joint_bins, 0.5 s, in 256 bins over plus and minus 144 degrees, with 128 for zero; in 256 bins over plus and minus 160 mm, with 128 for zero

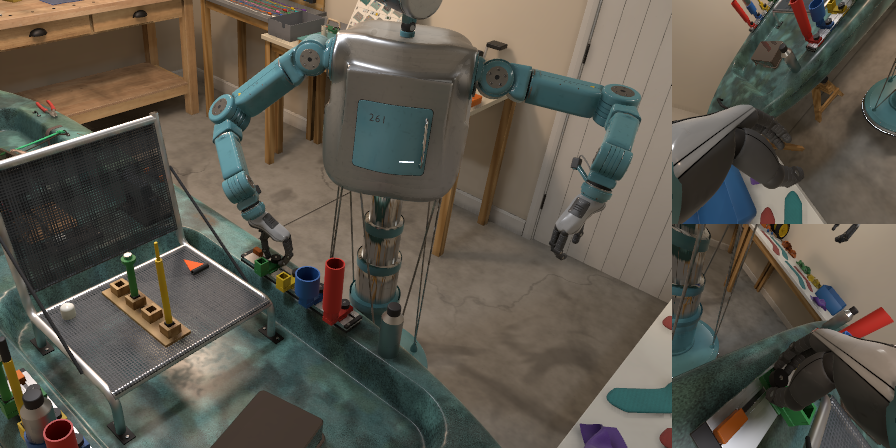R joints 6 52 -32 101 79 -55 -61, 327 -255 29, 0 -1 -100, 24 97 -1, 29, tips 15 24 124, 24 67 125, 6 68 125. L joints 28 87 -30 104 94 -69 -26, 364 459 246, -24 20 -95, -73 61 31, 40, tips 15 -19 124, 24 -74 125, 6 -74 126. Torso joints 466. Base. Camera 1652 124 1066, -82 -14 -55, -21 98 6

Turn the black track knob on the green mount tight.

148 118 114 112 130 97 86 74 128 128 128 127 128 128 128 127 128 128 128 128 128 128 128 128 106 128 128 128 128 128 128 128 128 128 128 128 128 128
